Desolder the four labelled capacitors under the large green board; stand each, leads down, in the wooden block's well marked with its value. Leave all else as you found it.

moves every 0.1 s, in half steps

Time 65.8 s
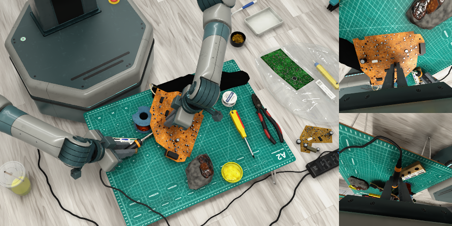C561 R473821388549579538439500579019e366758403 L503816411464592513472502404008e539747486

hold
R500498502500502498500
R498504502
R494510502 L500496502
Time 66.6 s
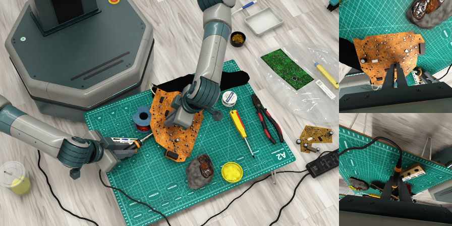C561 R472822388550578538439500579019e365759404 L503815411464592513472502404008e539747486

hold
hold
hold
hold
R489498483500500502500 L508476496
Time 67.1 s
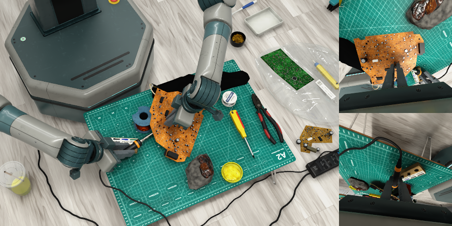C561 R472822388550578538439500580019e365759404 L503815410464592513472502404008e539746486

R478492463498502504500 L508454490498498498500
R461484432496506506500 L481438477497492488500
R452476410496508506500 L444438463495486478500
R443470393494510506500 L406446451494480468500
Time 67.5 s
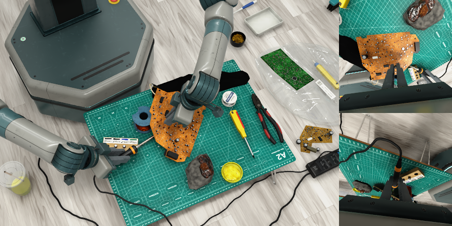C561 R469821382549579536440500580019e363756401 L503809409466593511474502403008e540744484

R440470385496510506500 L385460442492476462500
R437470387494512506500 L373488438492474460500
R441470389494512508500 L373516436492474460500
R449474405 L385546440492478464500
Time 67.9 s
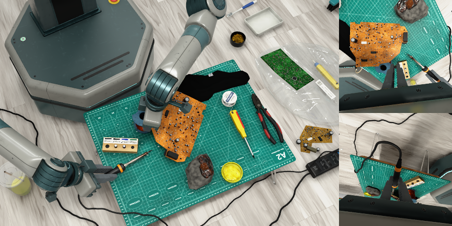C561 R459817363548582531446500584019e361751396 L484805399486599505488503401008e528745473

R460478424496508506500 L402562447491482470500
R472486453 L434572465493488480500
R487490475 L461570480
L484552493
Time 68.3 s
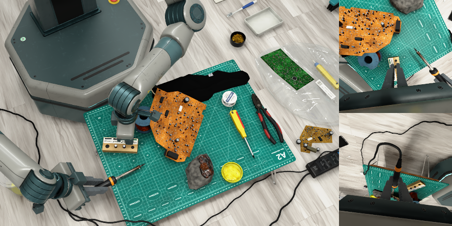C561 R454814354547583529448500586019e360747392 L472813392499600502496501400008e514747465

hold
L498510500
hold
hold
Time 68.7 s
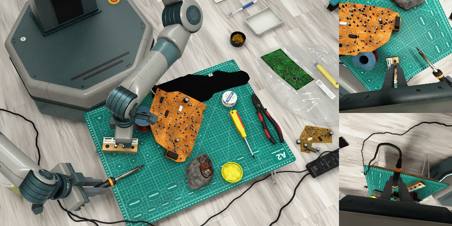C561 R453814353547584528449500586019e360747392 L471819392500600500497500400008e512748466

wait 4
L514510501
L524520501
L526526503
L518526503
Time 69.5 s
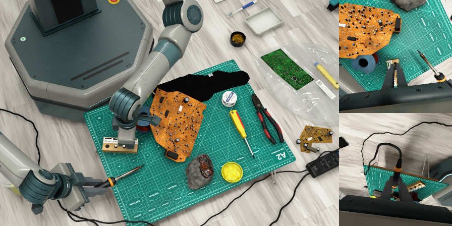C561 R453814353547584528449500586019e360747392 L473821392500600501497501400008e513749467

L508522502
L504518502
L502512500
hold
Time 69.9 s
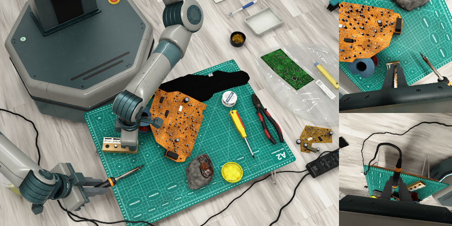C561 R454814353547584528449500586019e360747392 L474824392500600500497500400008e513749467

hold
hold
hold
R513502521500502500500 L500498502500498500512
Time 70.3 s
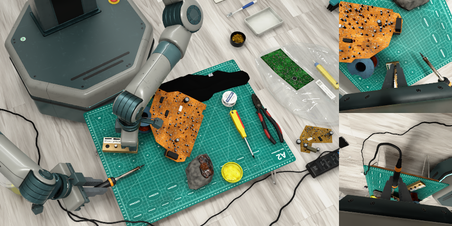C561 R454814353547584528449500586019e360747392 L475825392500600500497500400010e513750467

R526510541500506500500 L500494502
R539518564500510498500 L500472502
R546524574500512498500 L504446500500502502500
R550524583500514498500 L528418501500506508500
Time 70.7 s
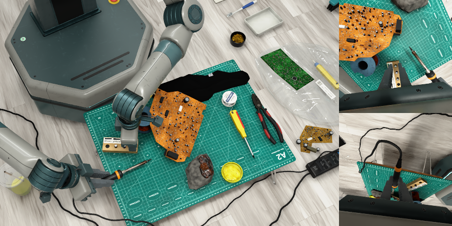C561 R459817362549583526453500588019e359750396 L475821392499600500497500400020e513749467

R552526585500514498500 L558402507503512518500
R552526585500514498500 L592402510505518528500
R552524585502512498500 L618412512508522534500
R550522579502512498500 L634442513508524538500
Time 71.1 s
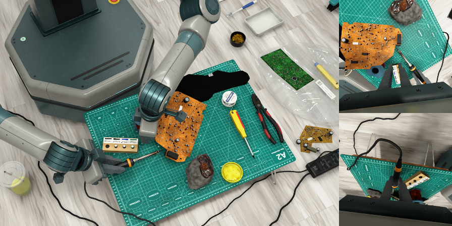C561 R467822374551583523459500591019e359756402 L488807393486599504488502401020e525744470

R545520570502510498500 L644472513508524540500
R530514549500508498500 L644504513508522538500
L636528511506520534500
R507500514 L598546511505514526500
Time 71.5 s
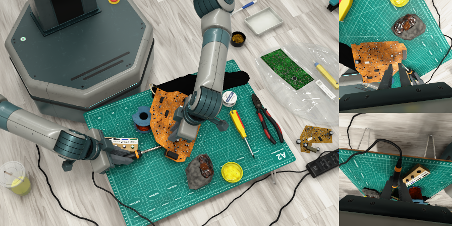C561 R471824382553583521463500593019e361760407 L509808395468594511476503403020e535738472

R502498504 L558554511501510516500
L524544509
hold
hold
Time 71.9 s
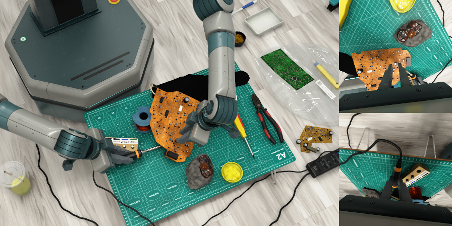C561 R472824382553582521463500593019e361761407 L514814396463592512473502404020e535738471

L500504502500500500500
L500500502
hold
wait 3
R514498505500502502500 L494512502
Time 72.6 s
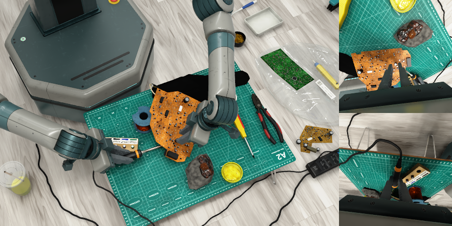C561 R472824382553582521463500593019e361761407 L514814396463592512473502404020e534738471

R526498509500502504500 L488528503
R526496509 L482540505
R518496507 L484540505
L488528505
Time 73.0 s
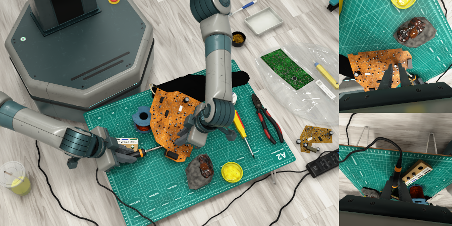C561 R475824383551583520464500593019e364761407 L512819396463592513473502404020e532740471

hold
hold
hold
hold
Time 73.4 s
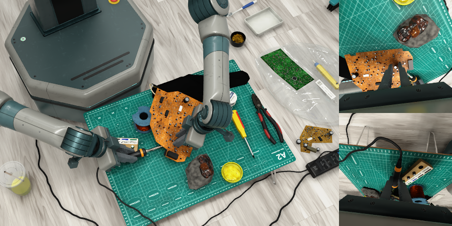C561 R475824383551583520464500593019e364761407 L511821397463592513473502404020e531740471

L500498500498500500480
hold
hold
hold
R500494500
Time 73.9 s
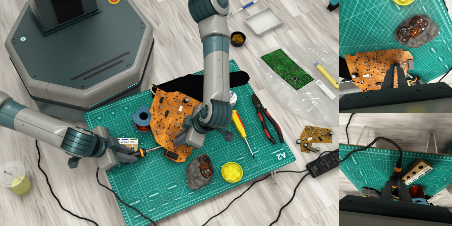C561 R475824383551583520464500593019e364761407 L511821397463592512473502404011e532741471

R502490500
R504486498
hold
hold
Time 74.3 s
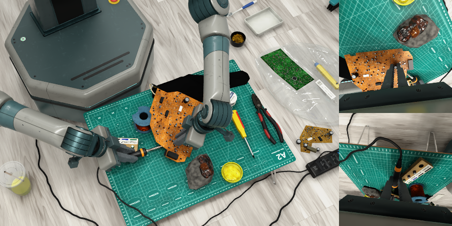C561 R476823383551583520464500593019e364761406 L511821396463592512473502404011e532741471

hold
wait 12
R500498504
R502496508
R504496510
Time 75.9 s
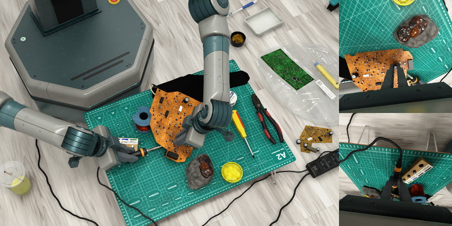C561 R476823383551584520464500593019e365761406 L511821396463592512473502404011e532741471

hold
R502498506
hold
hold
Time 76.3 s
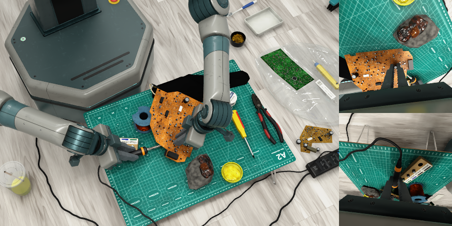C561 R476823384551584520464500593019e365761407 L511821396463592512473502404011e532741471

hold
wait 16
R498496498
R498496492
R496496490
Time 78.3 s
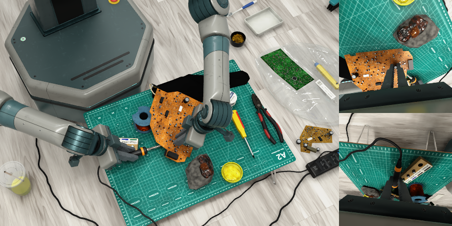C561 R476823384551583520464500593019e365761407 L511821396463592512473502404011e532741471

hold
hold
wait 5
R498500502
R496508502
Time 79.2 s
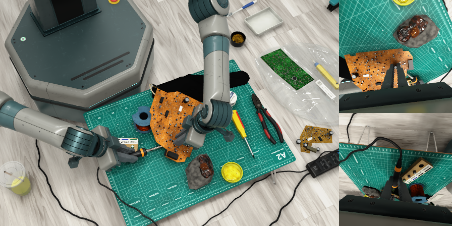C561 R476823383551584520464500593019e365761406 L511821396463592512473502404011e532741471

R494512502 L500496502
L500492500
R498504502 L502490500
L502488500
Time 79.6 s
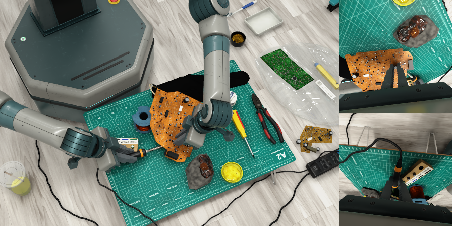C561 R475824383551583520464500593019e364761407 L511821396463592512473502404011e532741472

L502490500
L502492500
hold
hold
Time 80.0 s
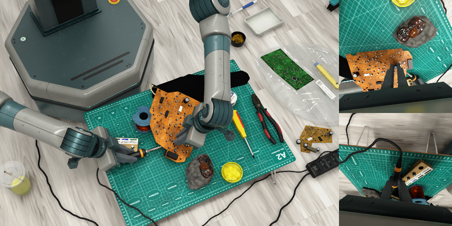C561 R475824383551583520464500593019e364761407 L512820396463592512473501404011e532740472

hold
R474496491 L504470498500500498500
R447494481 L500444496500498496500
R408490465 L462428492499494488500
